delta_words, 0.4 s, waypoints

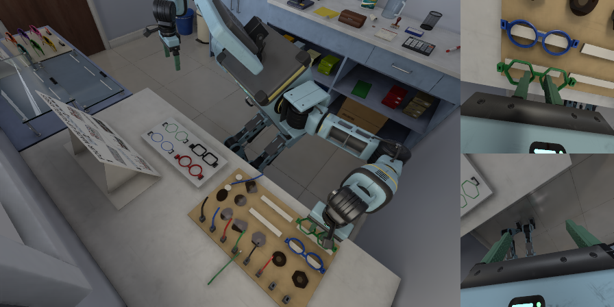R -228 589 960, 0 100 0, -52 0 86, 110. L 329 728 242, 0 100 -1, -74 0 67, 28. Base. Camera 793, 5 80 60, 100 -6 0

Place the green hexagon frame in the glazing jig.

R right 0 L left 120 up 9 away 103 tipaway 0 close 5
